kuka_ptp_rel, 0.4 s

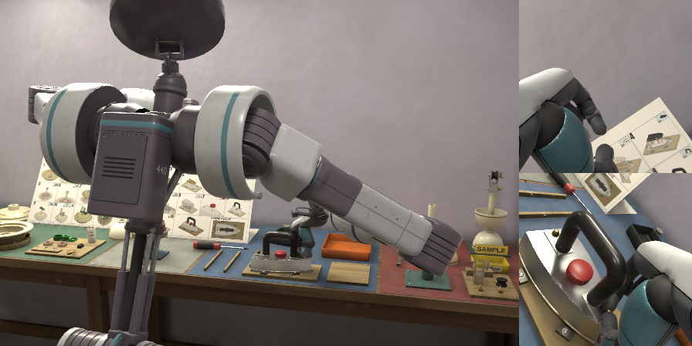R joints 57 51 -54 113 51 -58 12, 641 -157 59, -1 -1 -100, 77 64 -1, 0, tips 24 47 132, 27 70 136, 9 54 85. L joints 117 54 -101 106 37 -56 74, 849 245 343, 37 2 -93, -93 -4 -37, 5, tips 25 -40 134, 26 -77 136, 9 -54 92. Torso joints 507. Base. Camera -988 -625 677, 92 35 -20, 36 -93 0

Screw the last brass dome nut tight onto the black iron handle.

R: PTP_REL {A1 -5.66, A2 -6.17, A3 3.56, A4 5.65, A5 -27.27, A6 -20.03, A7 39.96}
R: SET_thumb({thumb_x -0.3, thumb_y 1.4, thumb_z -1.4})
R: SET_index({index_x 0.6, index_y -0.9, index_z -1.1})
R: SET_middle({middle_x 0.0, middle_y 1.7, middle_z -5.3})
L: PTP_REL {A1 -0.13, A2 -0.11, A3 -0.06, A4 -0.13, A5 -0.04, A6 0.05, A7 0.04}
L: GRIP(5.1)
